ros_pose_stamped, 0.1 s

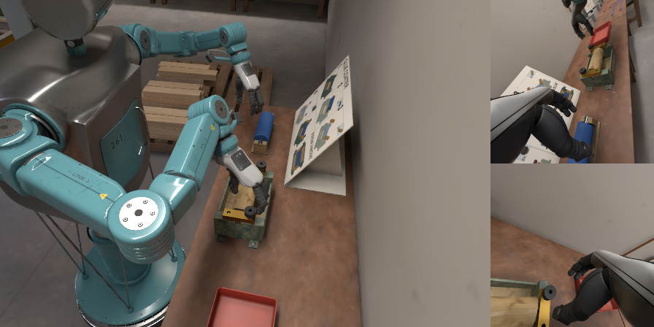R 498 -102 170, 0 0 -100, 84 -55 0, 63, tips 15 7 124, 24 84 126, 6 86 125. L 422 298 164, -1 1 -100, -74 67 1, 63, tips 15 -7 124, 24 -84 126, 6 -86 125. Base. Camera 581 -613 767, -13 72 -68, 98 19 2
right_pose: {position: {x: 0.4976, y: -0.1017, z: 0.1703}, orientation: {x: -0.880, y: -0.475, z: 0.000, w: 0.000}}
right_gripper: {position: 0.0626}
right_thumb: {thumb_x: 0.0153, thumb_y: 0.0073, thumb_z: 0.1244}
right_index: {index_x: 0.0239, index_y: 0.0837, index_z: 0.1257}
right_middle: {middle_x: 0.0062, middle_y: 0.0862, middle_z: 0.1254}
left_pose: {position: {x: 0.4218, y: 0.2983, z: 0.1638}, orientation: {x: -0.408, y: 0.913, z: 0.007, w: 0.000}}
left_gripper: {position: 0.0626}
left_thumb: {thumb_x: 0.0153, thumb_y: -0.0073, thumb_z: 0.1244}
left_index: {index_x: 0.0238, index_y: -0.0837, index_z: 0.1257}
left_middle: {middle_x: 0.0060, middle_y: -0.0861, middle_z: 0.1253}
base: {forward: 0.0000, left: 0.0000, turn_left: 0.000}

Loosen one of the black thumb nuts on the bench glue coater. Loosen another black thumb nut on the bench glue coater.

right_pose: {position: {x: 0.5005, y: -0.0987, z: 0.1667}, orientation: {x: -0.922, y: -0.387, z: 0.000, w: 0.000}}
right_gripper: {position: 0.0552}
right_thumb: {thumb_x: 0.0153, thumb_y: 0.0118, thumb_z: 0.1245}
right_index: {index_x: 0.0239, index_y: 0.0809, index_z: 0.1257}
right_middle: {middle_x: 0.0062, middle_y: 0.0820, middle_z: 0.1253}
left_pose: {position: {x: 0.4376, y: 0.2586, z: 0.1620}, orientation: {x: -0.190, y: 0.982, z: 0.001, w: -0.001}}
left_gripper: {position: 0.0552}
left_thumb: {thumb_x: 0.0153, thumb_y: -0.0118, thumb_z: 0.1245}
left_index: {index_x: 0.0239, index_y: -0.0809, index_z: 0.1257}
left_middle: {middle_x: 0.0060, middle_y: -0.0819, middle_z: 0.1253}
base: {forward: -0.0002, left: 0.0001, turn_left: 0.000}
